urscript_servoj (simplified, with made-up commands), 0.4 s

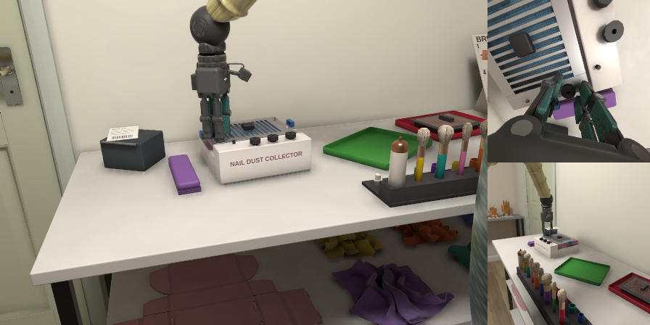R joints 133 -13 22 83 -10 -49 168, 797 103 105, 0 0 -100, -68 74 0, 32. Torso joints 532. Base. Camera -53 512 387, 81 -46 -37, -50 -86 -4
servoj([2.3265, -0.2264, 0.3856, 1.4536, -0.1729, -0.8616, 2.9363])
rq_move(183)
set_torso([0.532])
set_base([0.000, 0.000, 0.0000])

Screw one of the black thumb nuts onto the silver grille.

servoj([2.2802, -0.1273, 0.5113, 1.4512, -0.3905, -0.8998, 2.4209])
set_base([0.000, 0.000, -0.0001])
